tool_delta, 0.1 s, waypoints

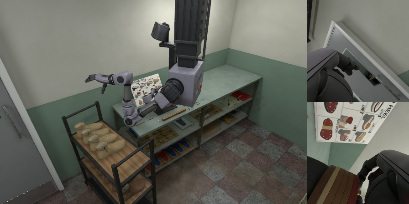R 39 1009 1748, 92 18 35, -34 -10 94, 2, tips 15 33 109, 22 57 109, 5 44 68, -12 41 60, -27 39 54. L -396 559 1089, -65 75 8, 70 64 -32, 96, tips 15 12 123, 26 -105 124, 5 -106 125, -16 -106 122, -40 -102 103. Base. Camera 1232, -2 54 84, 100 3 0

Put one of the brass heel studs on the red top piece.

R498500502500500500498t502503499i500497498m500500500r500500500l500500500 L500500499500500500500 B500500500
